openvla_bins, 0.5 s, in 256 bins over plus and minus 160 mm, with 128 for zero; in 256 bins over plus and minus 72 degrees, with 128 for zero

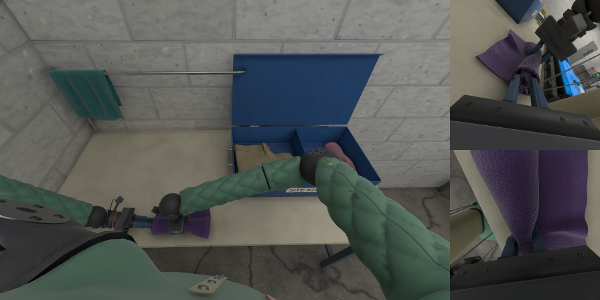R -186 333 824, 0 66 76, -2 -76 66, 24. L -321 310 810, 94 20 27, 19 35 -92, 22. Base. Head 20 49. Camera 859, 0 -65 -76

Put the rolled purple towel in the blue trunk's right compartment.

128 128 128 128 127 128 50 102 125 123 128 128 128 51 128 128 128 128 128
